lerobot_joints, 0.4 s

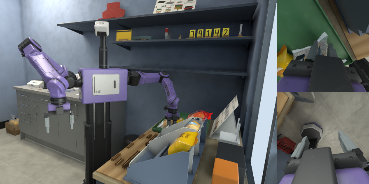R joints 160 44 6 119 -38 -65 46, 433 -328 1030, 0 0 -100, 0 -100 0, 94. L joints 61 97 93 120 -79 -78 36, 352 434 877, 0 0 -100, -21 -98 0, 33. Torso joints 810. Base. Camera 1302 -370 1359, -87 47 -17, 47 88 3
{"right_j1.pos": 160.0, "right_j2.pos": 43.9, "right_j3.pos": 5.9, "right_j4.pos": 118.6, "right_j5.pos": -38.0, "right_j6.pos": -65.1, "right_j7.pos": 46.2, "right_grip.pos": 100, "left_j1.pos": 60.5, "left_j2.pos": 96.7, "left_j3.pos": 93.0, "left_j4.pos": 119.9, "left_j5.pos": -78.9, "left_j6.pos": -77.7, "left_j7.pos": 35.5, "left_grip.pos": 35, "t1.pos": 810.1, "forward.pos": 0.0, "left.pos": 0.0, "turn_left.pos": 0.0}

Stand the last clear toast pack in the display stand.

{"right_j1.pos": 160.0, "right_j2.pos": 43.9, "right_j3.pos": 6.0, "right_j4.pos": 118.6, "right_j5.pos": -38.0, "right_j6.pos": -65.0, "right_j7.pos": 46.2, "right_grip.pos": 100, "left_j1.pos": 65.4, "left_j2.pos": 101.3, "left_j3.pos": 99.1, "left_j4.pos": 124.1, "left_j5.pos": -68.3, "left_j6.pos": -89.3, "left_j7.pos": 38.1, "left_grip.pos": 20, "t1.pos": 810.3, "forward.pos": -0.2, "left.pos": 0.0, "turn_left.pos": 0.0}
